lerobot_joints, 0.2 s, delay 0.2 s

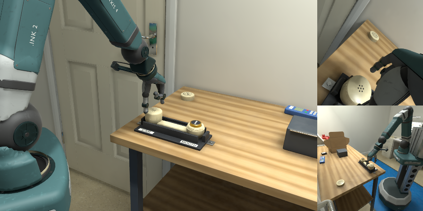R joints -30 13 126 5 0, 476 255 85, -1 0 -100, 87 49 -1, 53, tips 15 2 125, 16 97 125, 6 43 74. Torso joints 529. Base. Camera 105 -577 480, 39 83 -40, 91 -42 1
{"j1.pos": -29.7, "j2.pos": 13.1, "j3.pos": 125.7, "j4.pos": 4.6, "j5.pos": 0.1, "grip.pos": 55, "thumb_x.pos": 14.8, "thumb_y.pos": 2.4, "thumb_z.pos": 124.5, "index_x.pos": 16.3, "index_y.pos": 96.9, "index_z.pos": 125.1, "middle_x.pos": 6.5, "middle_y.pos": 43.2, "middle_z.pos": 74.5, "t1.pos": 528.8, "forward.pos": 0.0, "left.pos": 0.0, "turn_left.pos": 0.0}

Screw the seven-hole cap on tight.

{"j1.pos": -29.8, "j2.pos": 14.2, "j3.pos": 125.8, "j4.pos": 3.2, "j5.pos": 0.2, "grip.pos": 49, "thumb_x.pos": 14.7, "thumb_y.pos": 6.3, "thumb_z.pos": 124.5, "index_x.pos": 14.8, "index_y.pos": 88.1, "index_z.pos": 125.5, "middle_x.pos": 6.5, "middle_y.pos": 43.2, "middle_z.pos": 74.6, "t1.pos": 528.9, "forward.pos": -0.2, "left.pos": 0.0, "turn_left.pos": 0.0}
